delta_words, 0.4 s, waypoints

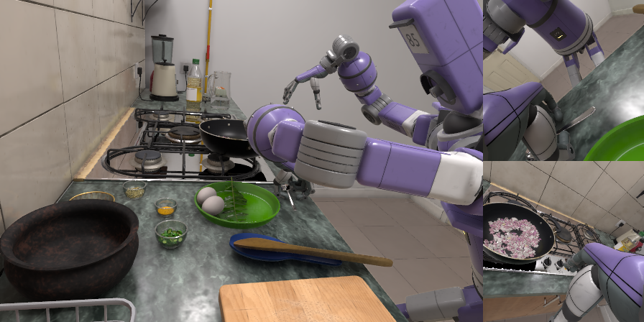R 231 171 1077, 0 100 0, -93 0 36, 96, tips 15 -12 123, 21 106 124, 4 106 125, -13 107 122. L 171 373 731, 0 100 7, -100 0 -7, 10, tips 17 -29 106, 18 -65 108, 6 -44 74, -10 -40 66. Camera 1252, 4 35 94, 99 -10 0

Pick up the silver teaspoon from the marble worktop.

R right 0 L right 13 up 2 away 1 tipaway 0 close 1t500500500i500500500m500500501r500500501
